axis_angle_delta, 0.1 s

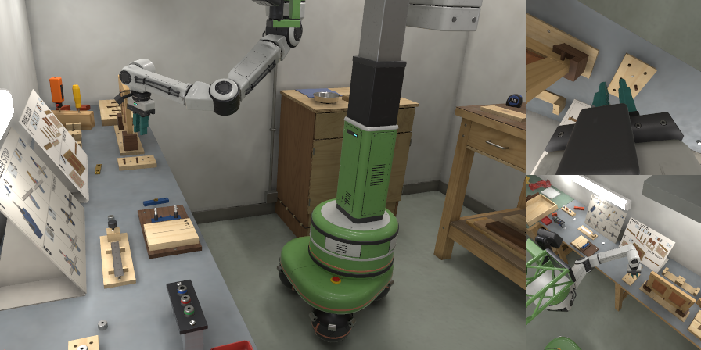R 849 -88 119, 7 -13 -99, -58 80 -14, 22. Base. Camera 1001 1582 622, -33 -86 -38, -94 35 4

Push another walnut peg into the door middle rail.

position: 1.5 4.2 -1.9; rotation: -0.14 0.97 0.21 9.4
base: 0.0 0.0 0.0
